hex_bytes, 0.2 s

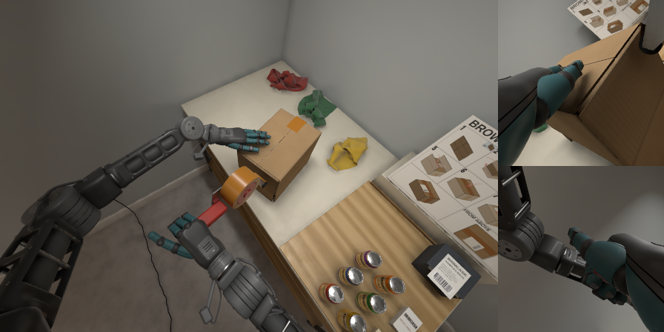R -185 506 94, -72 54 43, -27 -79 55, 0, tips 65 95 79, 22 42 72, 5 40 70, -11 41 71. L -17 626 396, 33 94 7, -93 33 -17, 26, tips 55 -104 74, 27 -140 100, 1 -150 106, -17 -141 102. Base. Head 10 62. Camera 1597, 0 88 47, 100 0 0

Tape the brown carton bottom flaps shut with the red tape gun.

82492C7ED7F37D7834FFF8008008008008008008008008008008008007E97CF72A7FA801818EAD8008008008008008008008008007FF7FD7F4800800800800800
